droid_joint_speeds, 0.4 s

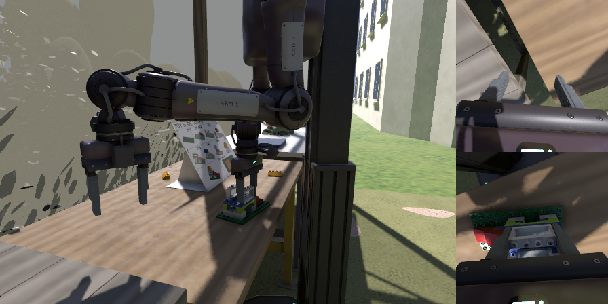R joints -4 24 -76 105 -11 -80 -60, 125 13 808, 0 0 -100, 53 85 0, 63. L joints -8 -7 26 110 -17 -99 -60, 373 341 911, 0 0 -100, -77 -64 -1, 75. Torso joints 879. Base. Camera 147 837 1106, 4 -98 -19, -100 -4 -1

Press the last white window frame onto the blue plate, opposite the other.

[-0.01, 0.00, 0.00, 0.03, 0.00, -0.03, 0.00, 0.32, 0.00, 0.00, 0.00, 0.00, 0.00, 0.00, 0.00, 0.32, 0.000, 0.000, 0.000, 0.000]
